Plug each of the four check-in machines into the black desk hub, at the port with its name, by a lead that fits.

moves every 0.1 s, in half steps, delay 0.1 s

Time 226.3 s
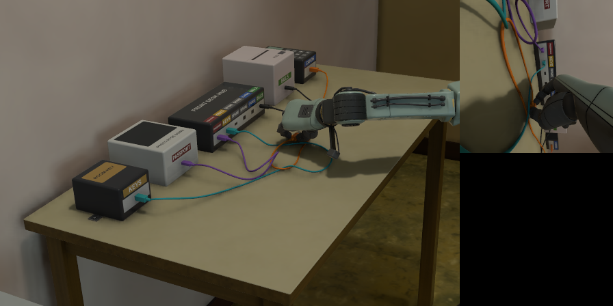C525 R539700696515567572408482535000t527562643i527594650m507549577r487545571e646659655

R504506501t499486505
R502506501t499488503
R499504504t500493502
R497504505t501499500
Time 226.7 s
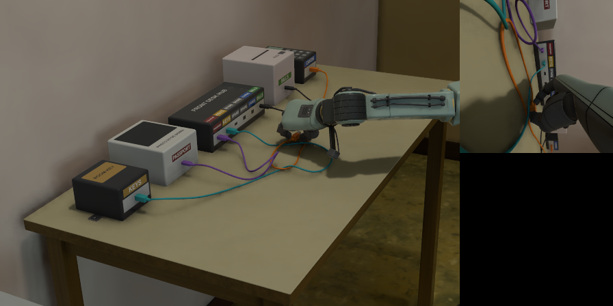C525 R539700697515567572408482535000t523553646i527594650m507549577r487545571e646659655

Rt501507498
Rt502514496
R499502502t502519493
Rt502517493
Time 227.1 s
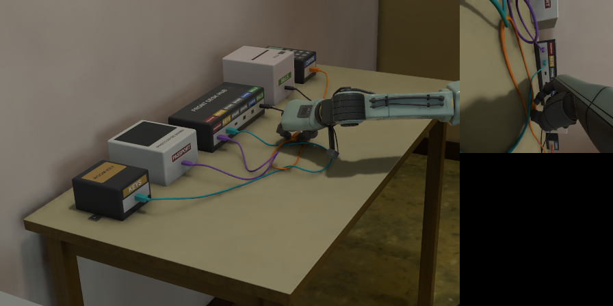C525 R539701697515567572408483535000t523562643i527594650m507549577r487545571e646659655

Rt505501500
Rt506491503i501499499
Rt505483505
Rt504483504i500488499
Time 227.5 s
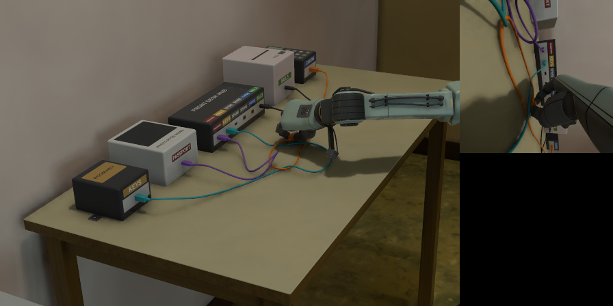C525 R539700697515567572408482535000t528565642i528594650m507549577r487545571e645659655

Rt505487503i500489500
Rt504491502i500490500
Rt503497502i500492500
Rt501502501i499491500
